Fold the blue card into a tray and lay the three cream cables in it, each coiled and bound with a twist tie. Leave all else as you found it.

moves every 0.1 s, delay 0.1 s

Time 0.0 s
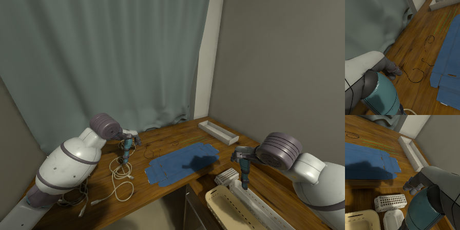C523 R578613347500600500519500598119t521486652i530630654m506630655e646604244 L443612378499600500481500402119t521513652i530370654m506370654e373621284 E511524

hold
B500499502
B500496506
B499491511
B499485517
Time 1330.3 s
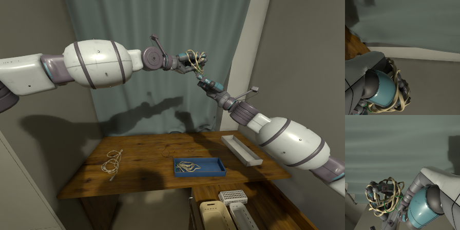C522 R531511392420440497489510599000t520551651i525563653m509556579e642588287 L534492402596473499483444419000t522450655i532437655m506438654e387510314 E500523

Lt500481493i497512495m500504498
Lt501482494m500504498
hold
hold
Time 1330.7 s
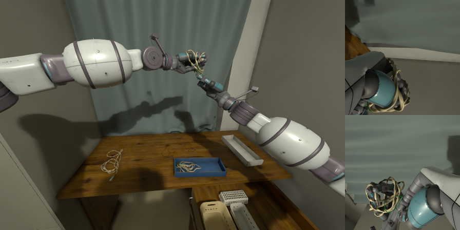C522 R531511391420440497488510599000t520551651i525563653m509556579e642588286 L534491401596473499483444419000t520448654i530438654m505438654e387510313 E500523

hold
hold
hold
hold
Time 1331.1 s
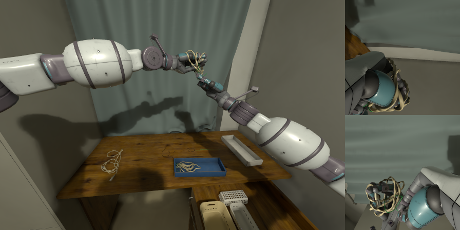C522 R531511391420440497488510599000t520551651i525563653m509556579e642588286 L534491401596473499483444419000t520448654i530438655m506438654e387510313 E500523

hold
R499503502505504496500 L499502499504501500500
R499507505510508493500 L498506500508502499500
R498509507513510491500 L496509502509503499500t503481493i499512495m501505498
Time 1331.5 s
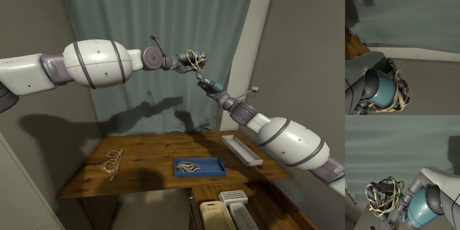C522 R531511392419441497491507599000t520551651i525563653m509556579e641588287 L534491401596473498483446417000t520448654i530438655m506438654e387511314 E500523

R497508508513510491500 L496508502509504498500
R498507507513510491500 L496506500509504498500t503482494i499511496m501504498
R498508505512510491500 L497508499509504498500t503481494i499512496m500505498
R499506504512511492500 L498506498510503498500t503482494i499511496m500504498
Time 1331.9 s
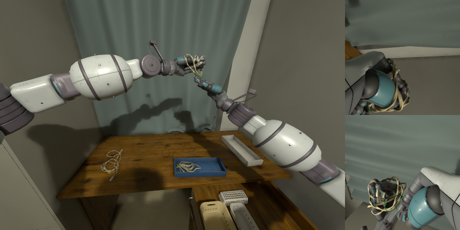C522 R530515394412453499505489599000t520551651i525563653m509556579e638594287 L533495401596472490478458412000t520448654i530438655m506438654e386527317 E500523

R499507504512511492500 L498507499509503499500t503481494i499511496m500505498
R498507505512511492500 L497507500509504499500t503482494i499510496m501504498
R498506506512511492500 L497507500509504498500t503481493i499511496
R498507506512512492500 L497509501509504498500
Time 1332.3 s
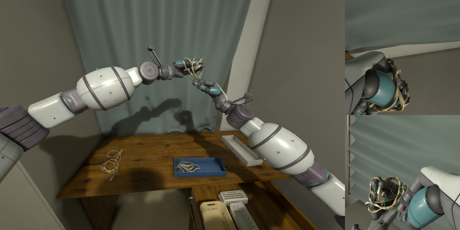C522 R529518397407464506518471594000t520551651i525563653m509556579e634600289 L532497400595473481473470408000t520449654i530438655m505438654e387543321 E500523

R498506505512512493500 L497507500510504498500t503482494i498510496
R498506504511512493500 L497507499510503498500t503481494i498511496m500505498
R498506504511513493500 L497507499509503498500t503478492i498513494m500506497
R498505504511513493500 L497506499509504498500t503482494i499511496m500504498
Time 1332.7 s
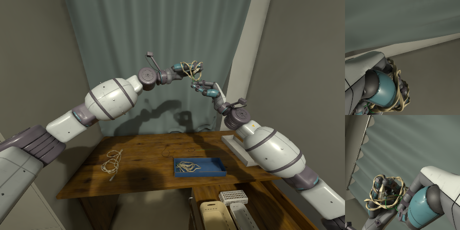C522 R528521399405472516528455585000t520551651i525563653m509556579e628607289 L530500400593474474469482407000t520449654i530438655m506438654e392560323 E500523

R497506504511513494500 L497507500510504498500
R497506505511513494500 L497507500510504498500t504479493i500513495m501505498
R497507505511514494500 L497508501509503498500t503481493i500512495
R495507507511514495500 L495508503509501499500t503482494i499510496m501504498
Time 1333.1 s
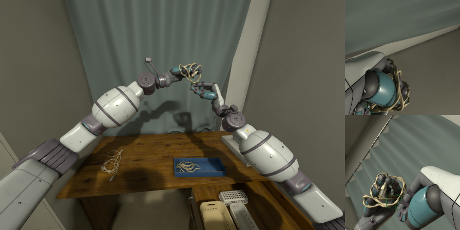C522 R527524402408479532538437568000t520551651i525563653m509556579e624612289 L529504399591477465463497407000t520448654i530438655m505438654e399573324 E500523

R491509509510514496500e494499505 L492509505509498499500
R483512515510514498500e489498511 L487512511507493499500
R479513519512514500500 L482515518506487500500
R473520523511514501500 L478518522505484500500e477501490
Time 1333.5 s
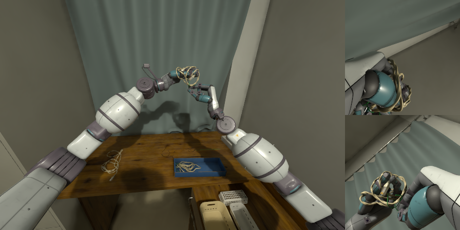C522 R524527407415478548546426548000t520551651i525563653m509556579e620613292 L525508402592481465466509406000t520449654i530439654m506439654e401581323 E500523

R471519525511514503500e452521518 L477517523505483500500
R472518525511514504500 L478517523505482500500
R474518523511513505500 L480516521505483501500t503480493i499510496
R484510514507509503500 L488509512503489500500
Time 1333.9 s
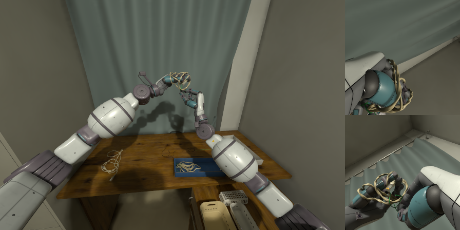C522 R514535417426467559556421525000t520551651i525563653m509556579e602621299 L517515412598483487490516402000t520449654i530439654m506439654e392580319 E500523

R494504505 L496502504501496500500
L502501500t503482494
hold
hold
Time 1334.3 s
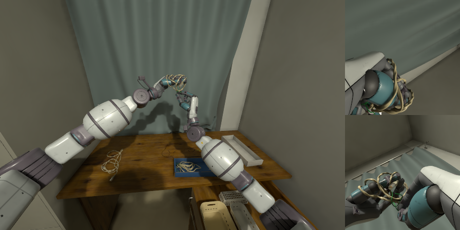C522 R510537421432461562560421516000t520551651i525563653m509556579e594622302 L514518416598483496499519402000t519449654i529439654m506439654e387577317 E500523

hold
R498500500 L497500501
R498500500
L499500500
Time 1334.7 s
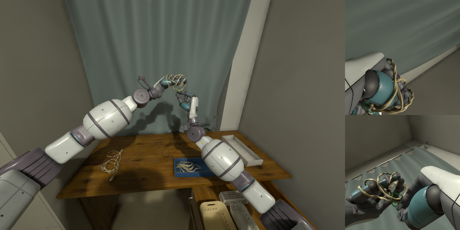C522 R510538421432461562559421516000t520551651i525563653m509556579e594622302 L513518416599483496499519402000t519449654i529439654m506439654e387577317 E500523

hold
hold
hold
R492506507503504503500 L495505507501495500500
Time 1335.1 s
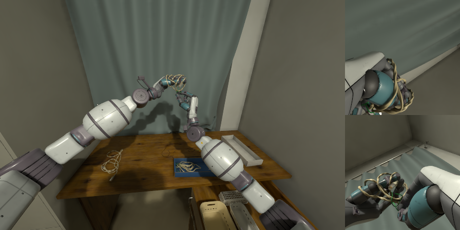C522 R509538421432461562560421516000t520551651i525563653m509556579e594622302 L513518416599483496499519402000t519449654i529439654m506439654e387577317 E500523

R484512514506508505500 L489510513503490500500
R476516519507511506500 L482513518504486501500t504481493e473435494
R474516522508512507500 L478515521505484501500t504477492i500512495m501505497
R472517523508513509500 L477517523505482501500t504474490i499514494m501506497
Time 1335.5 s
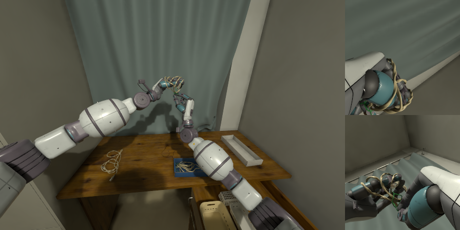C522 R505541426440453565565424505000t520551651i525563653m509556579e583623306 L510521421598483506510523403000t519449654i529439654m506439654e380563316 E500523

R473519522508513510500 L481520522504482501500t505471489i499516493m501507496
R475517519507512509500 L483516520503482500500t505469487i498517492m500508496
R480514514505510507500 L486513514503482498500t507466485i500519491m500509495
R485511507503509506500 L490511508502482497500
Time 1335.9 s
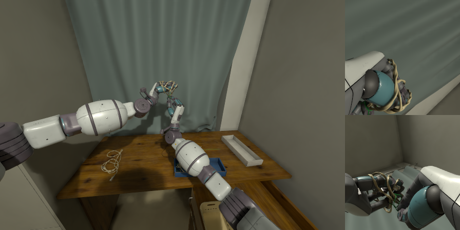C522 R496547434457440568572432486000t520551651i525563653m509556579e558620313 L501527430595483527531528409000t518449654i527440654m506439654e378550315 E500523

R490509501502507504500 L493508503501482495500
R493507497502505502500 L496505499501483494500t506468486
R496507496501504501500 L498506497500483493500i496518491
R497506495501503501500 L499506496500483492500m503509495e515508510
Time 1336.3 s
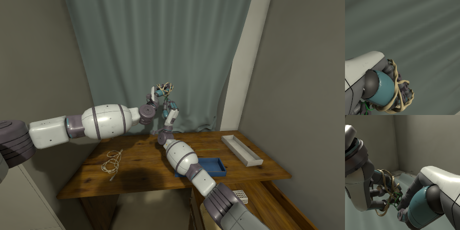C522 R490552436469434569575439475000t520551651i525563653m509556579e546617315 L496531434584476550555528421000t519446653i532440654m504439654e380550317 E500523

R499505493501502500500 L499504495500483491500i496519491e518508511
R500504492501502499500 L500503494500484491500e521511512
R501503491501502499500e501508493 L501502492500484491500e523512512
R501503492501502499500e498510492 L502502493500486492500
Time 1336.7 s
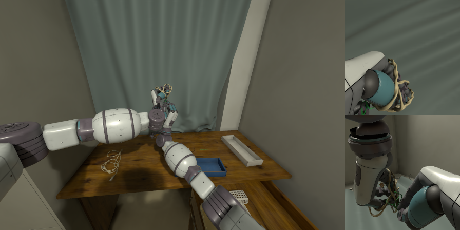C522 R490554433473433569574439470000t520551651i525563653m509556579e545619314 L493533433564467570577520439000t520445653i532438655m506438654e387553320 E500523

R501503495e498507495 L502501496500492495500
hold
Lt504474490i497518493m501508496
Lt503481493i497513494m500506497
